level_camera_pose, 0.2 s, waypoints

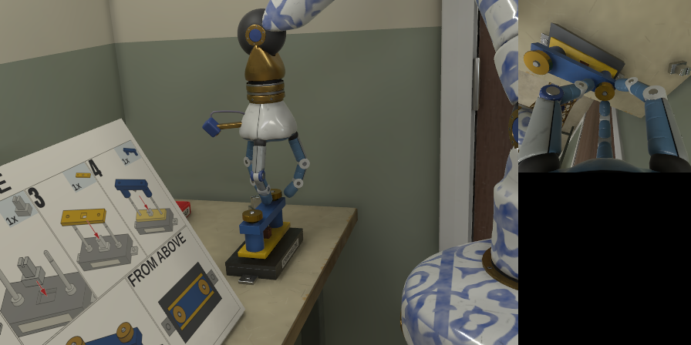R -1 311 937, 0 100 -1, 37 1 93, 36, tips 0 -26 146, 22 13 146, -22 13 146. Base. Camera 408, -2 29 96, 100 7 0
R500578484500600499537501593036t500500500i500500500m500500500 B500500500

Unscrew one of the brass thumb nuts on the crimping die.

R500578484499600499577501564036
